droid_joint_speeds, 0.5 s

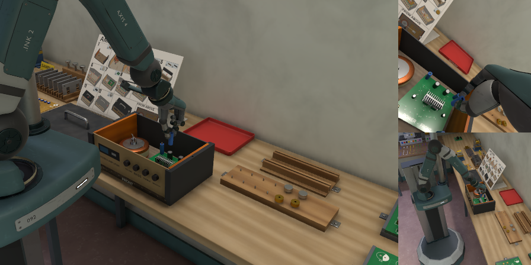R joints -76 19 129 -3 -1, 159 457 167, 0 -5 -100, 23 97 -5, 1, tips 15 35 124, 16 58 126, 7 44 66. Torso joints 649. Base. Camera 681 -410 722, -39 79 -48, 88 47 5

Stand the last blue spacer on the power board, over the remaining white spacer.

[-0.36, -0.03, 0.29, -0.26, 0.01, 1.00, 0.000, 0.000, 0.000, 0.000, 0.000, 0.000, 0.000, 0.000, 0.000, 0.000, 0.000, 0.000, 0.000]
